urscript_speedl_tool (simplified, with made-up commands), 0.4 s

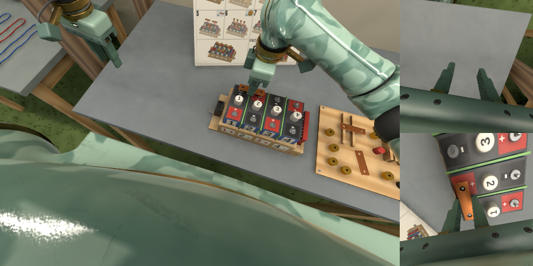R 157 385 306, 0 100 0, -33 1 -94, 21. L -249 323 353, 0 100 0, -89 0 45, 42. Base. Head 19 68. Camera 497, 0 92 38, 100 0 0

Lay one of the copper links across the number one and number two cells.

right: speedl(in_tool([0.001, 0.000, 0.023, 0.00, 0.00, 0.00]), a=5)
right: rq_move(255)
left: speedl(in_tool([0.000, 0.000, 0.000, 0.00, 0.00, 0.00]), a=5)
left: rq_move(157)
set_base([0.000, 0.000, 0.000])
set_head([0.00, 0.00])
